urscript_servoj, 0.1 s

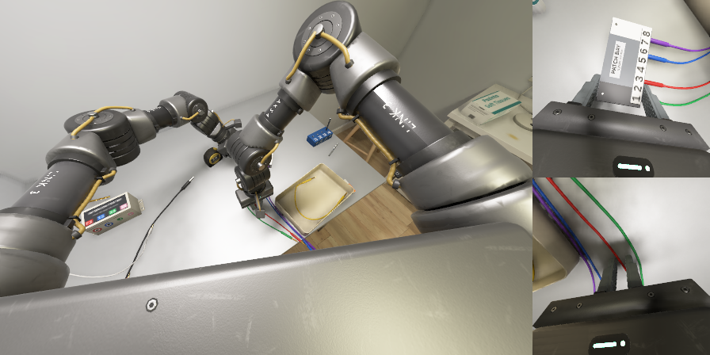R joints 101 -11 -132 111 -45 -4 -173, 370 -8 12, -1 0 -100, -33 94 0, 16. L joints 77 10 -98 55 -54 28 -147, 593 11 21, -16 -59 -79, -96 27 -1, 70. Torso joints 727. Base. Head -8 58. Camera 116 -9 608, 52 -7 -85, -14 -99 0
servoj([1.7628, -0.1992, -2.2965, 1.9375, -0.7866, -0.0643, -3.0125]) # right
rq_move(217) # right
servoj([1.3439, 0.1757, -1.7102, 0.9557, -0.9489, 0.4863, -2.5614]) # left
rq_move(93) # left
set_torso([0.727])
set_base([0.000, 0.000, 0.0000])
set_head([-0.1381, 1.0200])

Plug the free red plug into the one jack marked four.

servoj([1.7627, -0.1977, -2.2970, 1.9344, -0.7854, -0.0610, -3.0161]) # right
servoj([1.3377, 0.1686, -1.7185, 0.9455, -0.9467, 0.4829, -2.5657]) # left
rq_move(116) # left
set_base([0.000, 0.000, 0.0003])
set_head([-0.1367, 1.0202])
